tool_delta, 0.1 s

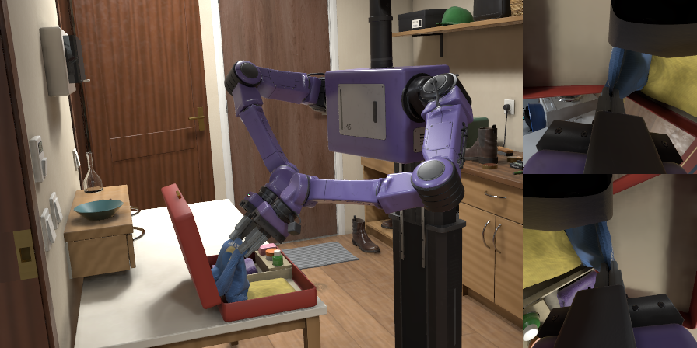R -98 455 1421, -68 67 -31, -65 -74 -17, 6. L -71 455 1316, -74 66 -7, 65 74 18, 5. Base. Camera 619, -1 20 98, 100 7 0

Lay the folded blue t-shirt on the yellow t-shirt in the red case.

R501498497500500500498 L501501497500500500499 B500500500
